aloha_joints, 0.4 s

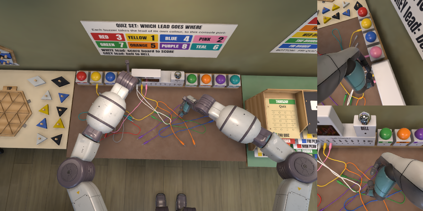R joints 104 29 -99 83 85 -61 85, 769 15 99, -40 48 -78, 78 -26 -57, 10, tips 24 37 133, 26 80 136, 9 54 92. L joints 96 38 -77 67 69 -80 133, 927 280 140, 30 -54 -79, 8 -81 58, 0, tips 24 -44 133, 27 -68 137, 9 -56 78. Torso joints 492. Base. Camera 550 147 1236, 22 0 -98, 3 -100 1
[1.675, 0.655, -1.347, 1.162, 1.207, -1.393, 2.319, 0.00, 0.024, -0.044, 0.133, 0.027, -0.068, 0.137, 0.009, -0.056, 0.078, 1.811, 0.508, -1.725, 1.455, 1.486, -1.062, 1.485, 0.08, 0.024, 0.037, 0.133, 0.026, 0.080, 0.136, 0.009, 0.054, 0.092, 0.492, 0.000, 0.000, 0.000]

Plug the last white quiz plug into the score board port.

[1.680, 0.666, -1.364, 1.179, 1.218, -1.385, 2.329, 0.00, 0.028, -0.064, 0.122, 0.032, -0.048, 0.124, 0.009, -0.056, 0.078, 1.808, 0.508, -1.726, 1.455, 1.486, -1.060, 1.485, 0.09, 0.024, 0.037, 0.133, 0.026, 0.080, 0.136, 0.009, 0.054, 0.093, 0.492, 0.000, 0.000, 0.000]
